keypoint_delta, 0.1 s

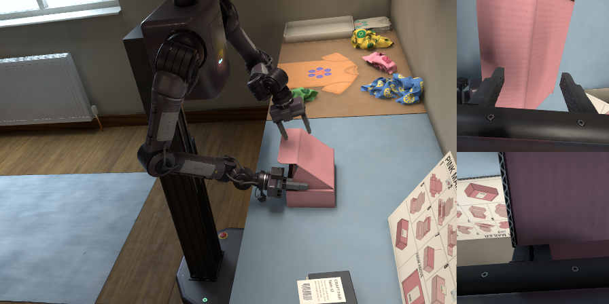R 110 930 1117, 97 14 -19, 19 0 98, 2. L 110 799 1243, 26 96 -5, 95 -27 -16, 72. Base. Camera 1022, -9 56 82, 99 16 0

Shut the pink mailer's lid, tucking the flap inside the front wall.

R501501498500503504498503495 L508528485482513500467496508 B500500500
